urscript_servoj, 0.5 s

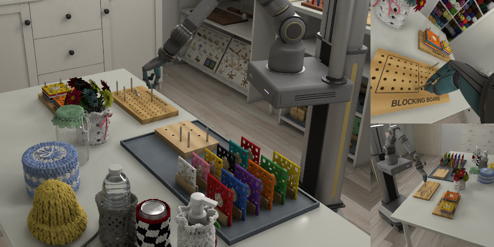R joints 7 34 9 104 -67 16 77, 573 -17 83, 0 0 -100, 95 -30 0, 0, tips 13 31 105, 14 46 106, 5 36 59. Torso joints 485. Base. Camera 904 1726 828, -23 -86 -45, -97 25 1
servoj([0.1219, 0.5881, 0.1534, 1.8117, -1.1624, 0.2801, 1.3518])
rq_move(255)
set_thumb([0.013, 0.031, 0.105])
set_index([0.014, 0.046, 0.106])
set_middle([0.005, 0.036, 0.059])
set_torso([0.485])
set_base([0.000, 0.000, 0.0000])

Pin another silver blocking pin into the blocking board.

servoj([0.0917, 0.6074, 0.1187, 1.8109, -1.2037, 0.2602, 1.4069])
set_thumb([0.014, 0.035, 0.103])
set_index([0.014, 0.042, 0.105])
set_middle([0.005, 0.036, 0.060])
